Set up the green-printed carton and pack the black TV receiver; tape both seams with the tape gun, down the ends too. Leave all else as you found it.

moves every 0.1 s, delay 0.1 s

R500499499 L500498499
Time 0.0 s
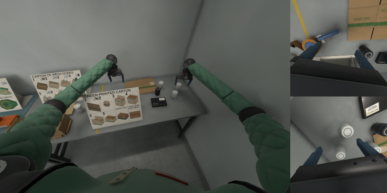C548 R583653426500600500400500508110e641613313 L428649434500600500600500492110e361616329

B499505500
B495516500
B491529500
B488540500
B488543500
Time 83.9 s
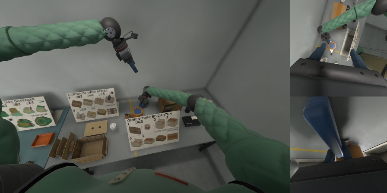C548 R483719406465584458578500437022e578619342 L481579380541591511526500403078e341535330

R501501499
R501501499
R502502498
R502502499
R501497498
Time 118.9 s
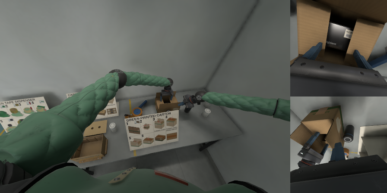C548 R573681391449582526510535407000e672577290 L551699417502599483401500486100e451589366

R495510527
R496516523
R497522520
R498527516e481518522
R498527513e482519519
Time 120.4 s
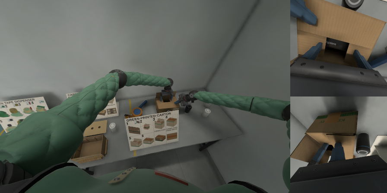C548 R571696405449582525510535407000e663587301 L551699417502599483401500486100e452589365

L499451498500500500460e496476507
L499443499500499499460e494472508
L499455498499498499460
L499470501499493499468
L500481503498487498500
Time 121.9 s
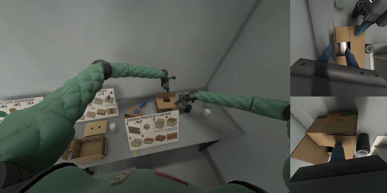C548 R572696405449582525510535407000e663587301 L556675428540592500496502400043e431576369

L500511505498484497500e508512497
L499516499499491498500
L500511487
L501503475
L502504469e503501500
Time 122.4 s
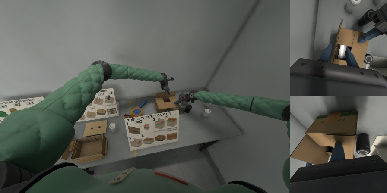C548 R572696405449582525510535407000e663587300 L556680424542590505511500401043e429577369

L503510470
L503518471
L502525474
L502530478499500501500
L501531484
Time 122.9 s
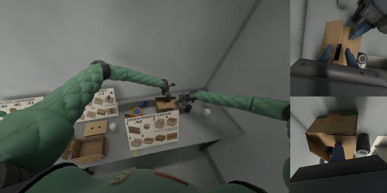C548 R572696405449582525510535407000e663587301 L558689413542590506512501401043e430579369

L501524490e513521495
L500516495
hold
L499503498
hold
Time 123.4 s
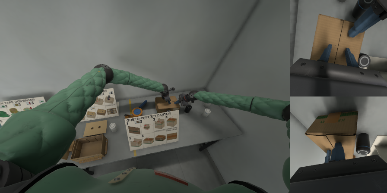C548 R572696405449582525510535407000e663587301 L558696411542591505512500401044e432583368

hold
R505476496500500499540 L494475498
R508452493499500499540e512480491 L489450497e484473505
R501443493499498500540e510477495 L481434496501500500500e477460506
R483453493497494501540e498486508 L476438490501501502500e476462504
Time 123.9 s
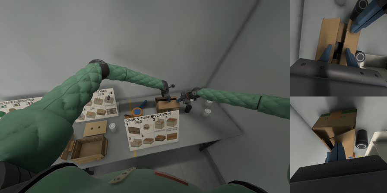C548 R573682403449582524510534406023e667579296 L554681409542591506512501401043e423570369

R462467498495490501532e484498525 L468442489502501503500e472463500
R444478503493488501500e471507539 L463446488502501504500e470463498
R436489505492487501500e463513545 L459450487503501504500e469463496
R435491504492486502500e458513547 L459449487503501505500e468462493
R436494503492485501500e455513547 L458447485503501505500e466462492
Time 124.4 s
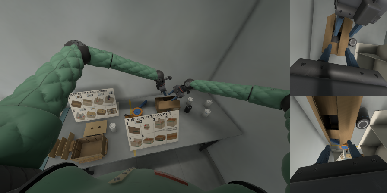C548 R548672404444583503529523407055e656579313 L537654403536593510510506401043e406547368

R438497502493485501500e451514546 L459446484502501505500e466464489
R439502501493486500500e446517545 L459447483502501504500e466468487
R438507501494485499500e440519544 L459447483e463471484
R436513501494484498500e433522544 L459447483e460475482
R438518501494484497500e429522540 L460450484e461479480
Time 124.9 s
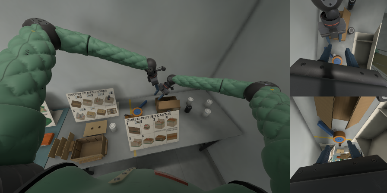C548 R516674406447582478554512417055e631585334 L516627395532594513509510401043e384527359

R439521501495484497500e424523537 L461450484e461482478
R440523501495484497500e420523532 L462449484499500499500e459485475
R446524501496486497500e421523526 L463450483497500497500e458490473
R451526500496487498500e422524520 L463448482496500496500e456493471
R467531499498490498500e435526511 L464449482496500496500e458497470
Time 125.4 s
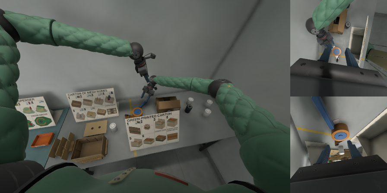C548 R488687406460581457574502433055e596595348 L497602387535593510510507401043e362517343

R479537499499494499500e446529504 L465449482496499496500e460499469
R492542499e458530498 L467448482496499495500e463501467
R499542499500499500500e464529495 L469452483496499495500e465502469
R503528499 L480468489
R501510499
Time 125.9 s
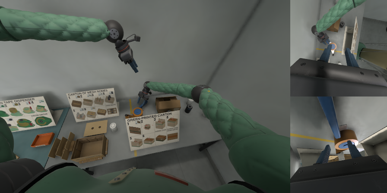C548 R483707407464581453579500438055e582606348 L481579380542590505512501401043e343515326

hold
L503500500
hold
L500498498
R501497498
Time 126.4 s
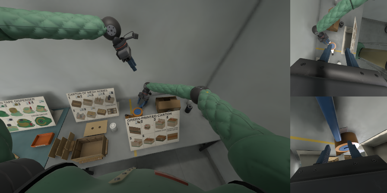C548 R483707407464581454579500438055e581606347 L481579380542591505511500401043e343515326

L502498497
R502498498
hold
hold
hold
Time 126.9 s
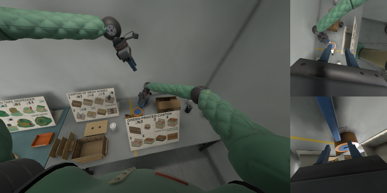C548 R483707407464581454579500438055e582606348 L481579379542591505511500401043e343515327

R501507499
R501516499500501500500
R501522498
R501521499
R501521499e472514497
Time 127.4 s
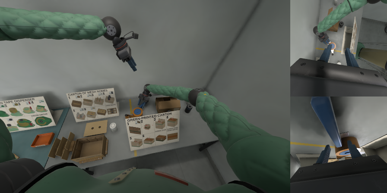C548 R483715407463581454578500437055e578612346 L481579379542591505511500401043e343515326

R501520498
R501511499
hold
hold
hold
R501498498501500500460
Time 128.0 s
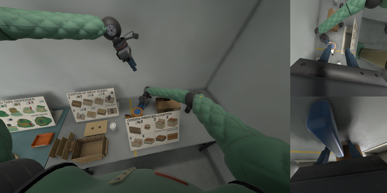C548 R483721407463581454578500437055e574614345 L481579379542591505511500401043e343515326

R501498499501500500460
R501498499500500500460
R500498499500500500460
R500498498500500500472
hold
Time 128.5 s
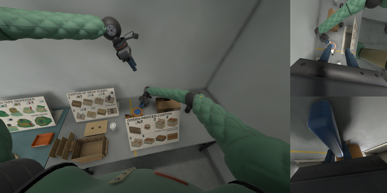C548 R483721407463581454578500437022e574614345 L481579379542591505511500401043e343515326

hold
hold
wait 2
R501480499 L501499499500500500540
R501461499 L501499499500500500540
R501447500e512476509 L502498498500500500540
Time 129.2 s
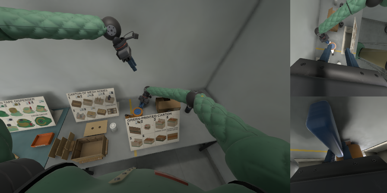C548 R483714406464582455578500437022e579610346 L481579380542591505511500401043e343515326

R503447499e511475509 L502498497500500500540
R507447500502501500500e516473509 L502498498500500500540
R515448500505502499500e525473506 L501499498500500500540
R526453501509503497500e535469501 L501498498501500500529
R537455502513505495500e544463498
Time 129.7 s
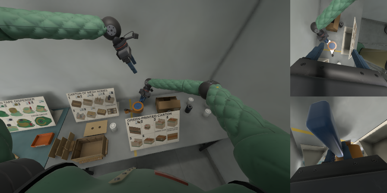C548 R489690407465586463576504436022e597593348 L481579379542590505511500401100e343516326

R545455502516506495500e550458494
R549454502518507494500e549456491
R551453503519507494500e546456488
R550454502519507494500e542459485
R552454502519506494500e543461480
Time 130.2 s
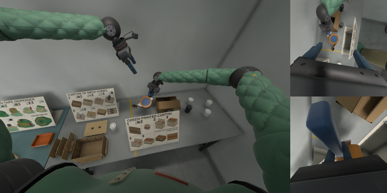C548 R512668409473596499569519430022e625567342 L481579379542590505511501401100e342516326

R554454503519505493500e540463478 L503502501
R557455504520503493500e540466474 L515519508502500501500
R558458504520501493500e539474472 L529537516505500502500
R557464505518499494500e535482471 L536546520507500502500
R557468506518497493500e533485470 L537548521508499502500
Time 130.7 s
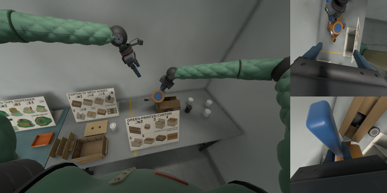C548 R540647412485593535570535437022e647550327 L490591386540591510511506401100e352517336

R558469506518494493500 L537549521508499501500
R557472505517492492500 L536549520507499501500
R556477505516490492500 L534548518506499500500e542523533
R554480507515488491500e526497467 L532549517505499499500e543527531
R557484508515485490500e525497465 L531552516503500498500e541533529
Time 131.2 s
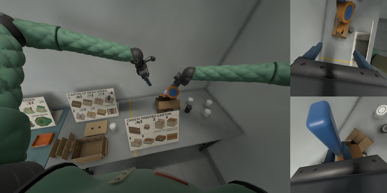C548 R569635416491579560583540461022e665546306 L507617396539590520512517402100e370525352

R558485510515482489500e523497466 L530552515501500497500e538537526
R559488510515481488500e521499466 L529552514499499496500e536541523
R560488510515480488500 L529553512497499495500e534544520
R555491508514482489500 L528553510495499494500e532548517
R550497507512484490500 L527554509494500494500e531550515
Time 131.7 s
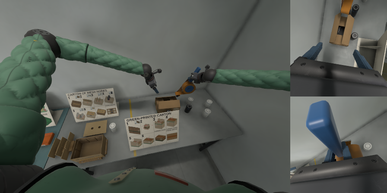C548 R599630422483563575596526500022e677545285 L523645403545588517514512402100e386544362

R534509504509488492500 L525552508494500493500e530553511
R520524502506492494500 L524554507494500493500e529555508
R506535500 L519551506495499494500e527552505
R498542499 L513551504496499496500e526548503
R494544498 L506546502
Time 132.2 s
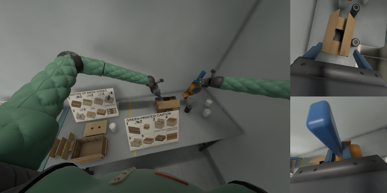C548 R609644424478558579597517515022e679554282 L534673407553584508515500401100e398567365

R495544497500500500500 L501541500
R495544496 L499525498
R496542496
R496525497
R498508498 L499498498
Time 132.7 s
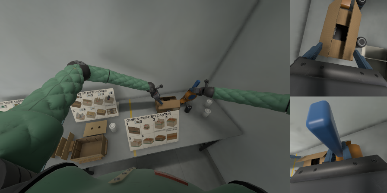C548 R608665423478558579597517515022e676570284 L535684407554584508515500401100e400576365

hold
hold
hold
hold
R498497499 L498499499
R497498500
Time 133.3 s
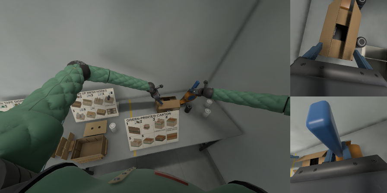C548 R608666424478558579597517515022e676570285 L535685407554584508515500401100e400576365

hold
L498498499
R499497498
hold
R498497496500501500500 L500502499500501500478
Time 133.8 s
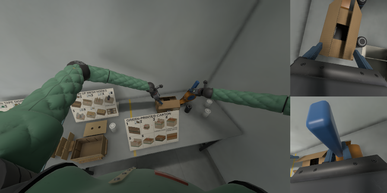C548 R607666424478558579597517515022e676570285 L534685408554584508515500401100e400576365

R497497492500503500500 L501510500500503500500
R494498490501504500500 L501517500500504500500e513521499
R492498492 L500518499
R491497496 L500517498
R491497498 L499515497
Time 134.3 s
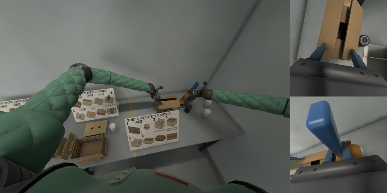C548 R605665421481557580598518511022e676572284 L535691409554584506511500401077e402581364

R491498499 L499513498
R492498499 L499512498500500500500
R493497499 L499511498
R492497498 L499511498
R491497498 L499509498
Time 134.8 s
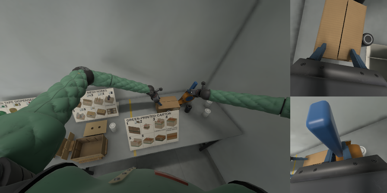C548 R602665421481557580598518511022e676573285 L535695409555583506511500401076e403585364

R490498498
R492498498
R494498498
hold
hold
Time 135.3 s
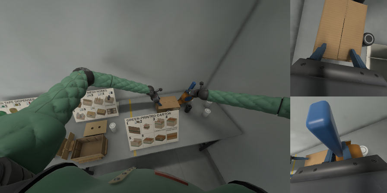C548 R599666421482557580598516511022e675574287 L535696409555583506511500401076e403585364

R493497498
R490496498
R490490498
R493484498
R496480499
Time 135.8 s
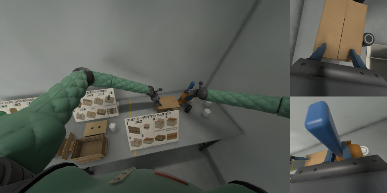C548 R598663421483558580598514511022e675572287 L535696409555583506511500401076e403585364

R496479498
R495479498
R493479498499500502500
R484482498500500496500
R473485496501500488500
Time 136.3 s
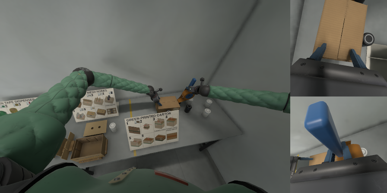C547 R596654421486558580599510511022e675567288 L535696409555583506511500401076e403585364

R464488496502500483500
R462491496502500482500
R462495495502499482500
R463498495502500483500e474500539
R463500495502500482500
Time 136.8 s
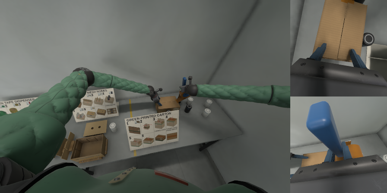C548 R580651419507556582596474510022e666565304 L535696409555583506511500401076e404585364

R462502495502500481500
R463505495502500481500
R463506495502500481500
R468505496501500488500
R474502497500500495500
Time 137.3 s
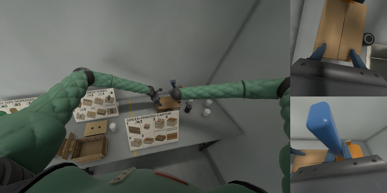C548 R563654417525548584581442509022e650568323 L535696409555583506511500401076e404585364

R477501496500500500500
R477502495500500501500
R478503496500500500500
R478503497
R478503497500500500500e481504515
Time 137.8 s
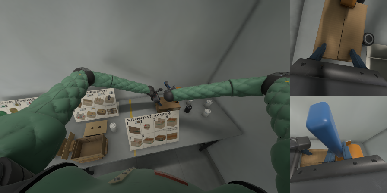C548 R553654416527546585578438508022e642570330 L536696409555583506511500401076e404585364

R479503497e481505514
R485502497499500501500e489505508
Re496506502
hold
hold
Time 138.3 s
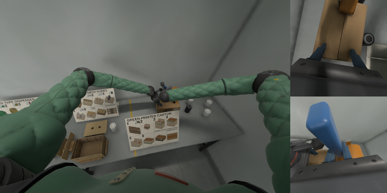C548 R547655415528545585577437508022e638571333 L536696409555583506511500401076e405585364

L499497501501504502500
L498489505501510503500
L498487512503519504500e505522495
L496489517504527505500
L494494518504530505500
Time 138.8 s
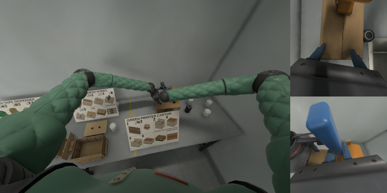C548 R547654415528545585577437508022e638570333 L535693413550586496487503401078e405590362

L495493519504530505500
L496497516504527505500
L498496515504526504500e535505504
L499498511504526504500e537503504
L501499508505527505500e541503504
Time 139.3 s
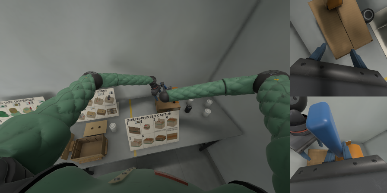C548 R547654415528545585577437508022e638570332 L533691422537591479441506420078e417591364

L504502505505529505500e547506503
L506502503505532506500e551504502
L508503501505532506500e552504500
L508502500505531506500e551503499
L507503499505529505500e547504498
